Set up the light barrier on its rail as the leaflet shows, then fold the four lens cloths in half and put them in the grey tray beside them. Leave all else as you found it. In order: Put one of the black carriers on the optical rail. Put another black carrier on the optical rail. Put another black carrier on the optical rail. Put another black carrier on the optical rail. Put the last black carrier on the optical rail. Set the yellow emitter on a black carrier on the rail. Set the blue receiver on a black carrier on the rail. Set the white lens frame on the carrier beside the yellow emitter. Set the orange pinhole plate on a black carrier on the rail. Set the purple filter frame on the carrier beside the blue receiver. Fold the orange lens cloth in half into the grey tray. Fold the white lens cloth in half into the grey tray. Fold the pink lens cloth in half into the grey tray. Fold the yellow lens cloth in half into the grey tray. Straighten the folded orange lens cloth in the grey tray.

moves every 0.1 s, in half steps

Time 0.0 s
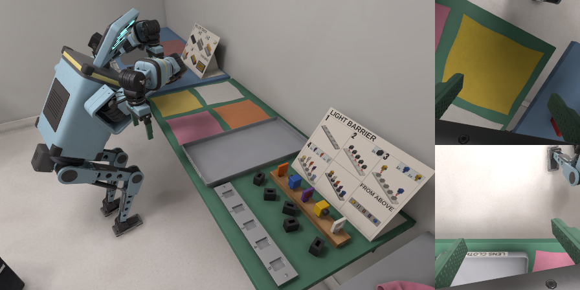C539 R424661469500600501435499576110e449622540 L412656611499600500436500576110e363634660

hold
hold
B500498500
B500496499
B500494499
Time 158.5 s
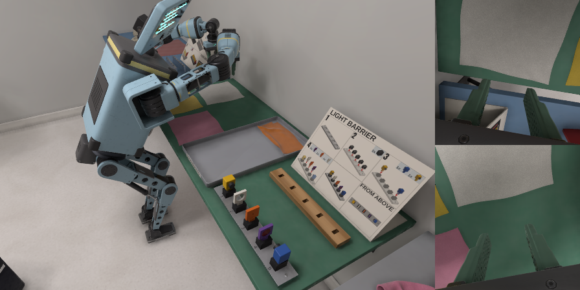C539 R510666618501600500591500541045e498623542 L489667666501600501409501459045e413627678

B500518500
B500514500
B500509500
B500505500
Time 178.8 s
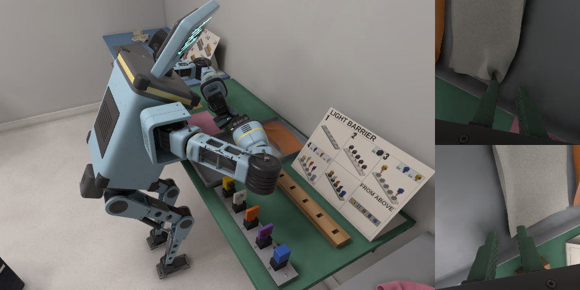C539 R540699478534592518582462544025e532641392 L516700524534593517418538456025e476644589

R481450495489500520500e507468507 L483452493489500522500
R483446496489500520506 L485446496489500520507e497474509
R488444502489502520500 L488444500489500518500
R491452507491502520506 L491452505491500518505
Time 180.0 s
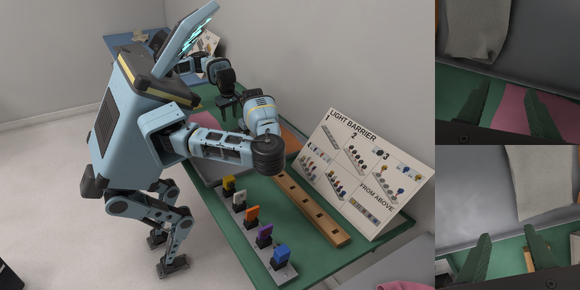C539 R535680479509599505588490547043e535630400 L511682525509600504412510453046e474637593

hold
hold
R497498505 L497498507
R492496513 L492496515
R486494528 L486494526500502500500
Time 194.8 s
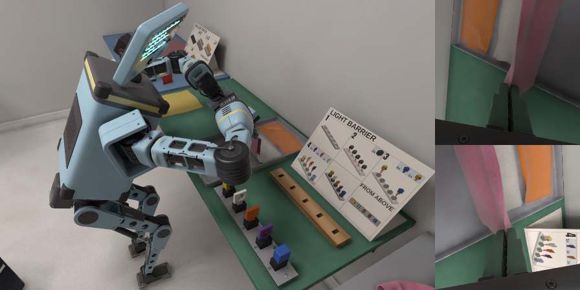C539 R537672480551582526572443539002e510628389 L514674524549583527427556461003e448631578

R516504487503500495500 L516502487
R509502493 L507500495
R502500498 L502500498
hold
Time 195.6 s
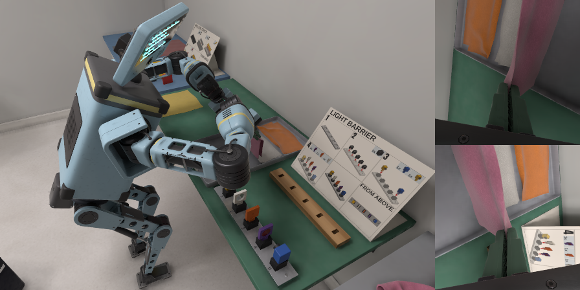C539 R539672478552581527571442539002e509629386 L515674522551582527428558461003e449631575

hold
hold
R500504500 L500502500
R500508500 L500506500
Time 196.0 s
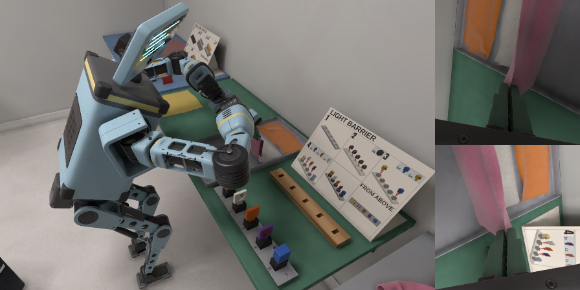C539 R539672478552581527571442539002e509629386 L515674523551582527428558461003e449631575

R498516500e500500498 L500514500
R498522500 L498520500500500498500
R498526500500500500500 L496524499
R496532499 L495530497
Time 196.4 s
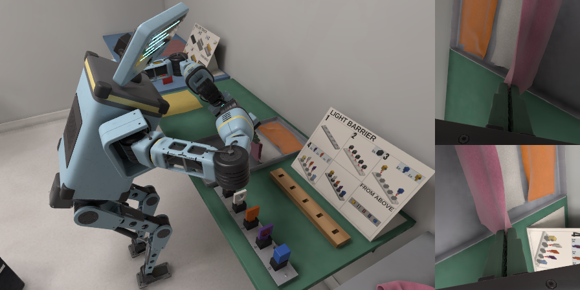C539 R538677479551581527572442539002e509630386 L515679522551581527428558461003e449633576

R493534497500500502500 L493534497
R491536495 L493536495500500502500
R489534494498500502500 L491532495
R487532492 L489530494498500502500
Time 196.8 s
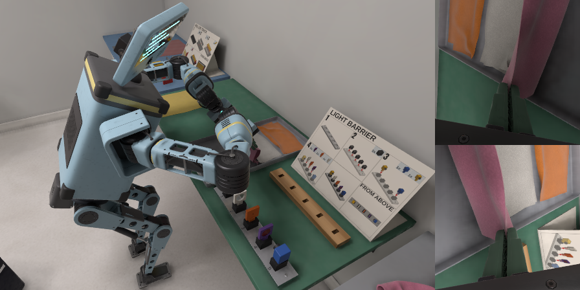C539 R536685477550582527573443539002e509633386 L513686521550582527428557461003e450637575

R484526490498500502500 L482526491498500502500
R480522489499500504500 L478524489499500504500
R474520488 L476522486499500504500
R472520486498500502500e496500488 L473520484498500502500
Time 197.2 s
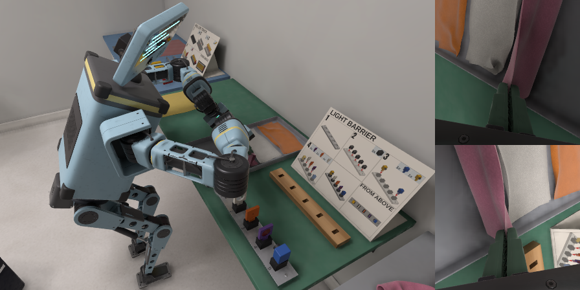C539 R531690475548584526574445539002e508636384 L508692519548584526426555460003e450641575

R471522484496500503500 L473520484498500502500e502510498
R474520486497500505500 L474522486499500504500
R476522488499500504500 L476522488499500504500
R476526486499500504500 L476526488497500505500
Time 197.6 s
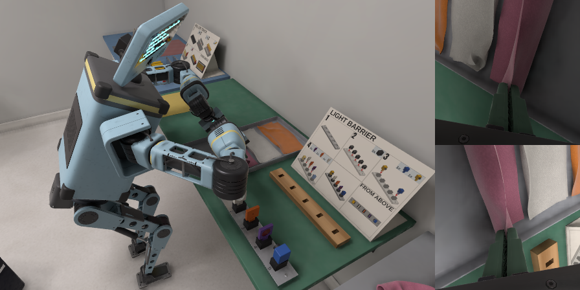C539 R526695472546586524575448540002e508636382 L502697516546585525425552460003e450643575

R476522488498500502500 L476524488
R476524488499500504500 L476524488498500502500
R476524488499500504500 L476524488499500504500
R478522487498500502500 L478522487499500504500
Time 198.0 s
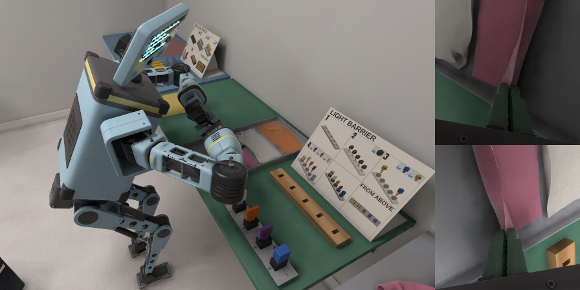C539 R520700469543587524577451541002e507639381 L497702513544587524423550459003e450647574

R480520487498500502500 L480520487498500502500
R482516491498500502500 L482516491498500502500
R487510494 L487512494
R491506495 L493506495
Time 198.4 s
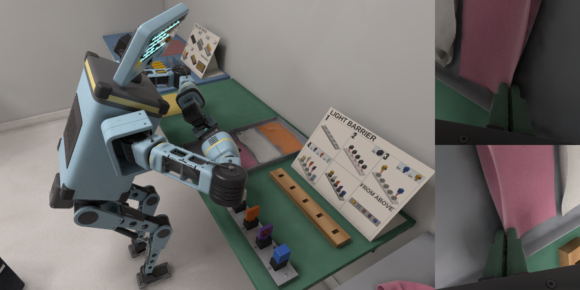C539 R517703467542588523577452541002e506640380 L493705511543588523423548458003e450649574

hold
R500502500 L500500500
hold
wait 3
R500500500500500500520 L500500500500500500520
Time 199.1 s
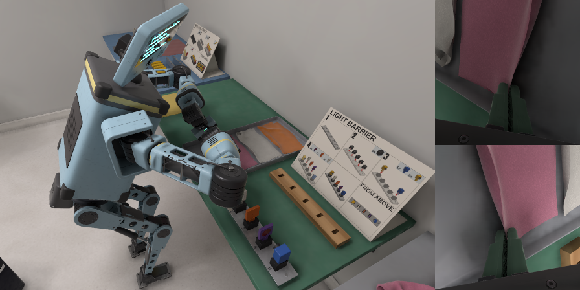C539 R517703467542588523577452541002e506641380 L493705511543588523423548459003e450649573

hold
hold
hold
R498498498498500502500 L498500498498500502500
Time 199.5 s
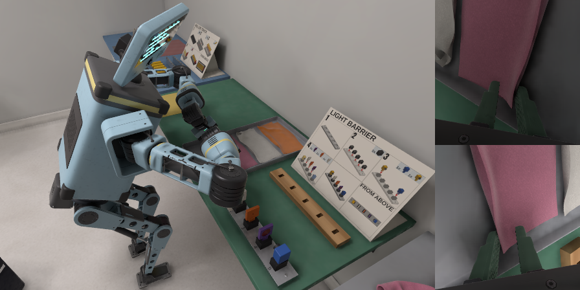C539 R517704467542588523577452541022e506641380 L493705511543588523423548459023e450649573

R493498495499500504500 L491498495497500505500
R484494490497500507500 L483496493495500509500
R477490483492500513500 L474490488494500513500
R475480484489500520503 L472480488491500518503
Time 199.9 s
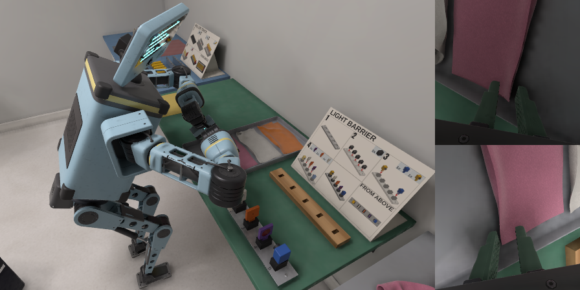C539 R513702465537591520580458543022e505639379 L490704509537591520420542457023e450649574

R476466488487500522500 L476466488487500522500
R478452491488502524507 L480452491486500524507
R483442496490502524500 L483444496488500524500
R484440504489500522505e509462521 L486442504489500520505e498488502
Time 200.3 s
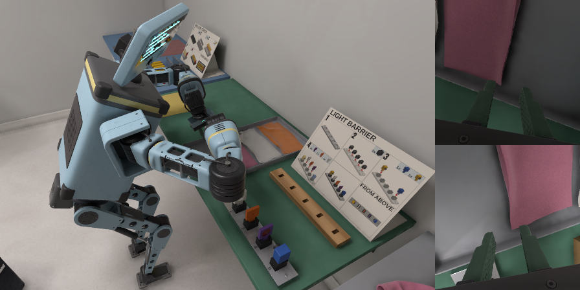C539 R509692463520597511586477545032e506634380 L485694508520597511414523454033e450646575

R486444514491500518500 L486444512491500518500e491456520
R486446524492500515504 L484448525492500515504e484438531
R483448535492500513500 L483448535492500513500e479456534
R480452542492500511503 L480452540494502511503e475466534
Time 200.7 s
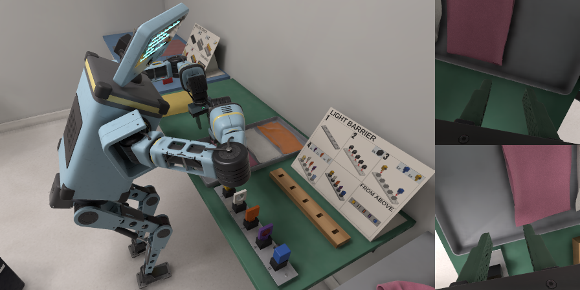C539 R505680467508600505588490547041e509626388 L482682512508600505412510453042e446637581

R481456547495502509500 L481458545496502511500e469456537
R479466548497502507500 L479466546495500509500e466464540
R479476546497500505500 L479474546e466486540
R481484545 L479484546498500502500e467496535
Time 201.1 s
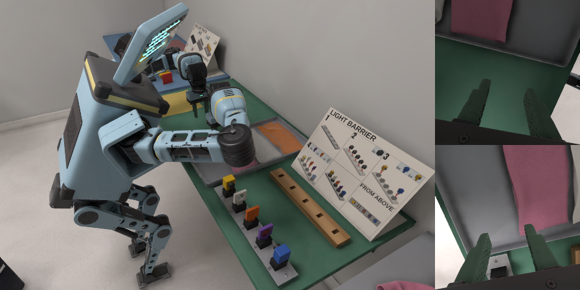C539 R501673478503600501588497546044e513621401 L477674523503600501412503453045e439631590

R481484545500500502500 L479486546e467498533
R479486548500500502500 L479486546500500502500e465496534
R477490548 L477490548
R477488550 L477488550500500502500
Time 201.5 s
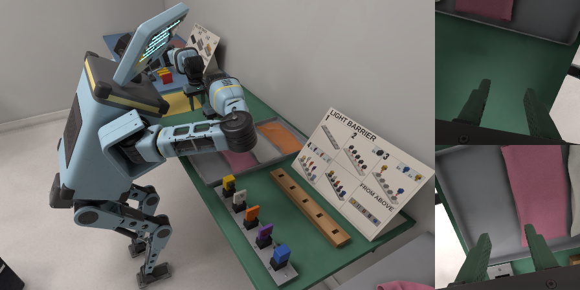C539 R496670488502600501588498547044e514618413 L473671533502600501412502453045e431630597

R477490550500500502500 L475492550498500502500
R475492550 L475490550
R476492552 L473492551
R474492555500500500500e491484562 L472492553e446490531
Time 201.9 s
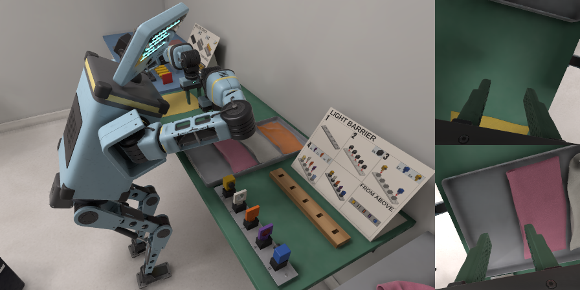C539 R491668499501600501588499547044e515616425 L467669544501600500412501453045e421631605

R472494555e489486562 L472494555500500502500e440478529
R472494557500500500500e487488563 L470494557e439484528
R472494557 L470494557
R471496559 L468496557
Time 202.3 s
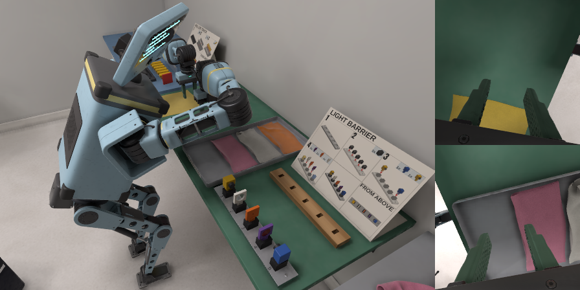C539 R485666512500600500588500547044e512613439 L461668557500600500412500453045e408628611

R469498559 L469496559
R470498557 L470498557
R475498550 L473498549
R481498537 L479500536500498502500
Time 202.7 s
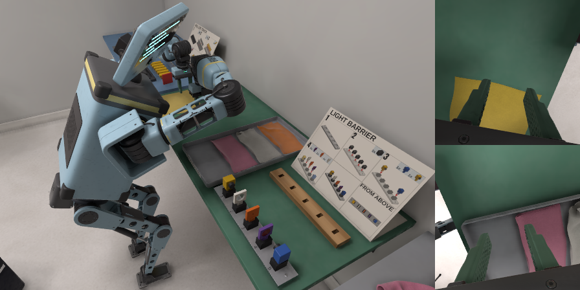C539 R478666524500600500588500547044e508613452 L455667569500600500411500453045e395630616

R488500524 L488500524
R494500513 L494500513
hold
hold
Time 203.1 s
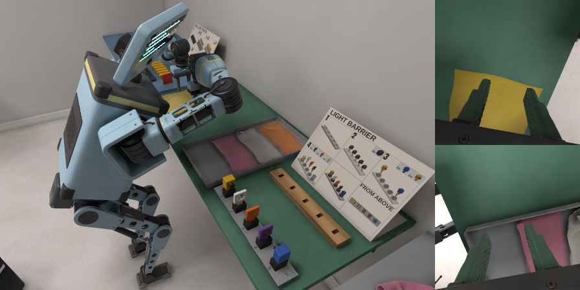C539 R477666528500600500588500547044e506613456 L453667572499600500412499453045e392631616

L500500500
hold
B500501500
B500504500
B500508500
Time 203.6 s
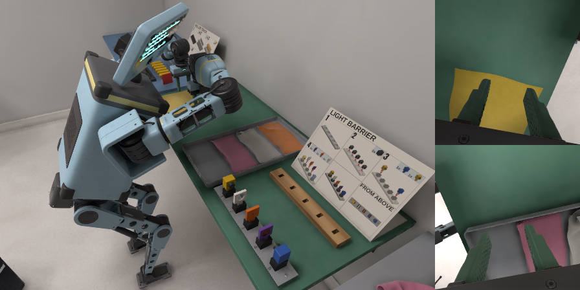C539 R476666528500600500588500547044e506613456 L452667573499600500412499453045e392631617

B500512500
B500517500
B500521500
B500524500
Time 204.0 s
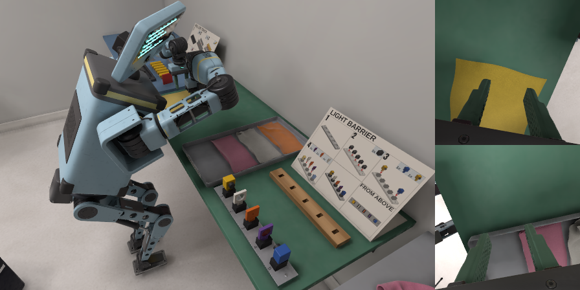C539 R473666535500600500588500547044e503613463 L449667580499600500412499453045e389631623

B500527500
B500530500
B500532500
B500534500
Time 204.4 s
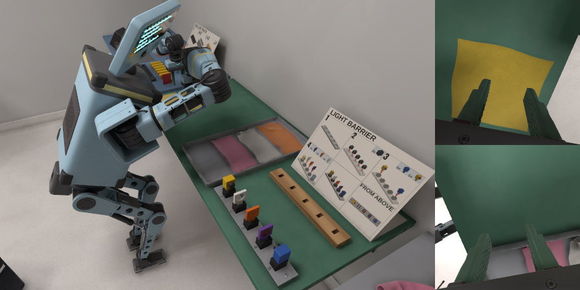C539 R467666547500600500588500547044e497613474 L443667592499600500412499453045e383631635

B500536500
B500537500
B500537500
B500537500
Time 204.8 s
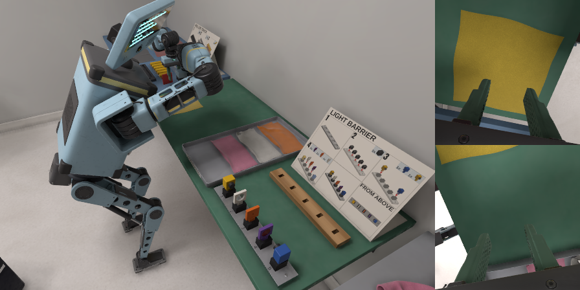C539 R459666562500600500588500547044e490613488 L435667607499600500412499453045e375631649

B500537500
B499537500
B499536500
B500533500
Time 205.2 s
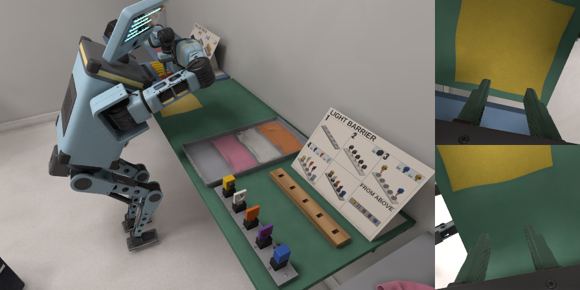C539 R451666576500600500588500547044e482613503 L427667621500600500412500453045e368631663

B500530501
B500528500
B500525500
B500522500
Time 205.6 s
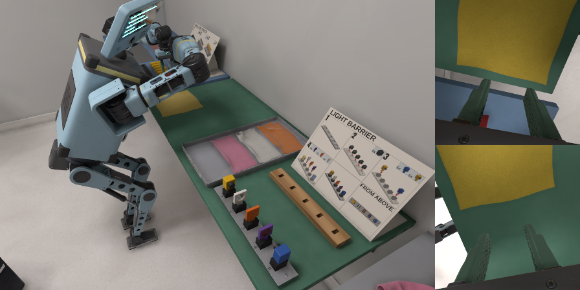C539 R446666587500600500588500547044e476613514 L422667631500600500412499453045e362631674

B500519500
B500515500
B500510500
B500505500
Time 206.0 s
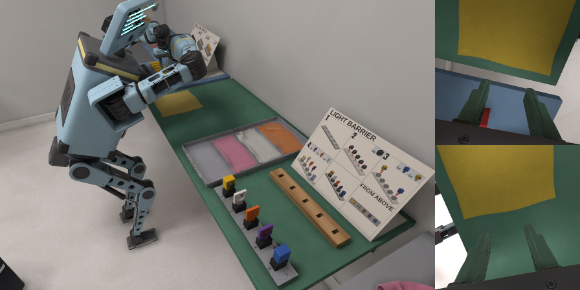C539 R443666592500600500588500547044e473613520 L419667637500600500412499453045e359631680

hold
hold
hold
hold
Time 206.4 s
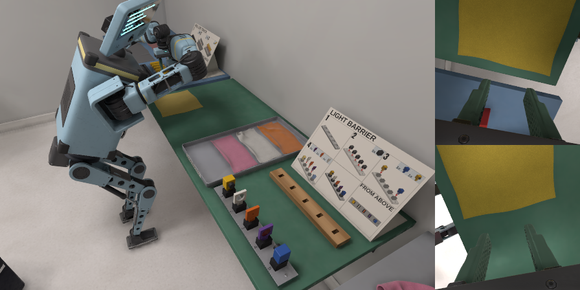C539 R444666592500600500588500547044e473613520 L420667636499600500412499453045e359631681

R500506500 L500506500
R500514500 L500514500
R500528498 L500528498
R500542498 L502540498
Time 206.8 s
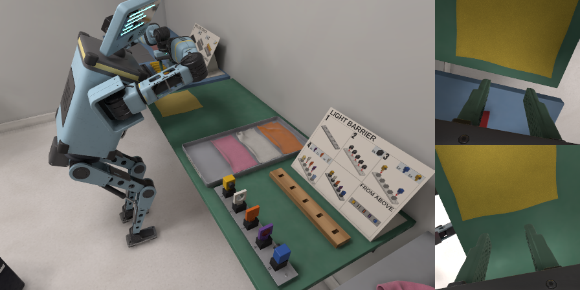C539 R443670591500600500588500547044e474614520 L419672636499600500412499453045e359633681

R502554500 L502552500
R502560500 L502560498
R502564498 L502564498
R502564498 L500564498
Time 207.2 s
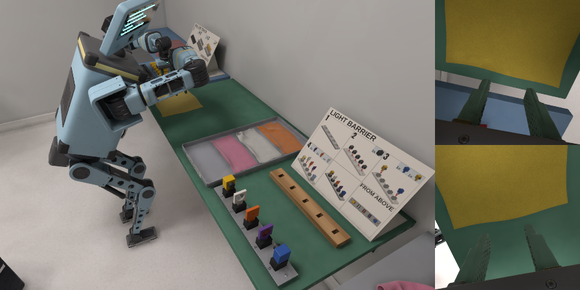C539 R444683591500600500588500547044e475621521 L420685636499600500412499453045e358638681

R500564498 L500564498
R500566498 L500564500e500520498
R500566498498498500500 L500564500
R500562500e499524508 L502562500500500500500
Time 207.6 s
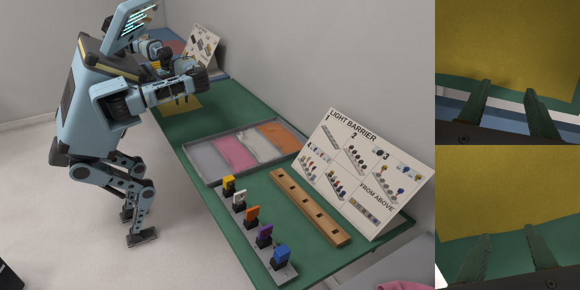C539 R444698591499600499588501547044e476629522 L420699636499600500412499453045e357644681

R500554500e501522504 L500556500
R500546500e501526504 L500546500
R502532500e500516502 L500530500
R500518500e502508498 L500518500
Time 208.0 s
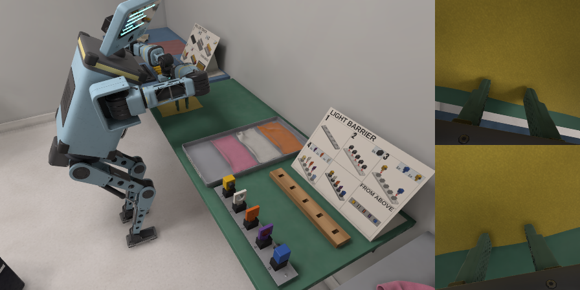C539 R444706591499600499588501547044e476634523 L420708636499600500412499453045e357648681

R500508500
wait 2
L500500500
R500500500
R500502500 L500502500
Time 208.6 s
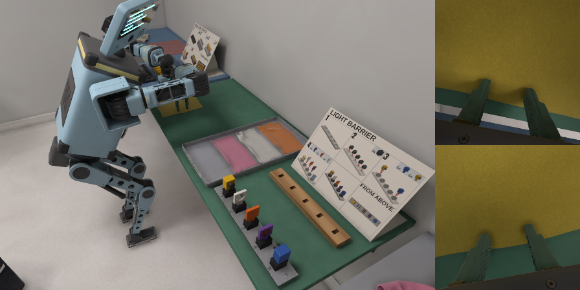C539 R444707591500600499588501547044e476634523 L420708636499600500412499453045e357648681

R500506500 L500506500
R500508500 L500506500
R500506500 L500506500
R500506500 L500506500
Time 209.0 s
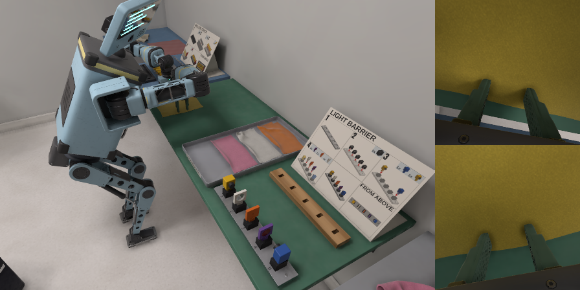C539 R444708591500600499588501547044e476635523 L420710636499600500412499453045e357649681

R500506500 L500506500
R500508500 L500506500
hold
R500508500500500500500
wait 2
R500508500500500500491 L500506500498500500492
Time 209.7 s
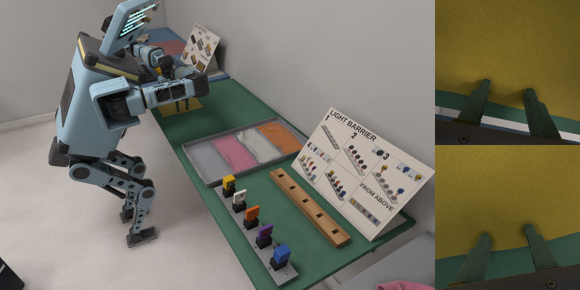C539 R444708591500600500588500547044e476635523 L420710636499600500412499453045e357649681

R500506500
R500506498500500500493 L500506500500500500490
hold
R502506500
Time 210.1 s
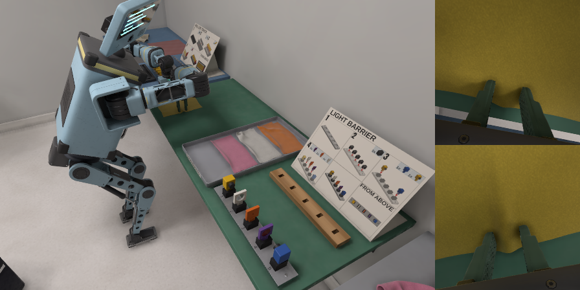C539 R443708591500600500588500547031e476635523 L420710636499600500412499453033e357649681

R502508500
R502508500500500500495 L500506500500500500492
R502506500
hold
hold
